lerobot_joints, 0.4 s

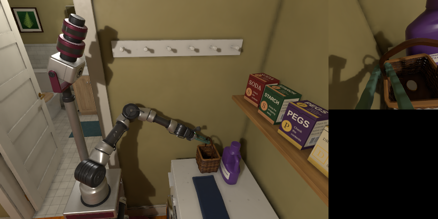R joints 120 -58 120 88 114 22 -64, 775 290 174, 81 15 -56, 11 -99 -11, 7. Torso joints 182. Camera 371 -710 1048, 8 86 -51, 100 -9 0
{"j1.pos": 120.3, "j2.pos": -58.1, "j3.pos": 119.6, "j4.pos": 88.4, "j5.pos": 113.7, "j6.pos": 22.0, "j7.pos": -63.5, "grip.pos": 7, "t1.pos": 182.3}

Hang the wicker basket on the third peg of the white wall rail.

{"j1.pos": 120.4, "j2.pos": -58.3, "j3.pos": 119.6, "j4.pos": 88.5, "j5.pos": 114.5, "j6.pos": 22.1, "j7.pos": -64.3, "grip.pos": 0, "t1.pos": 190.8}
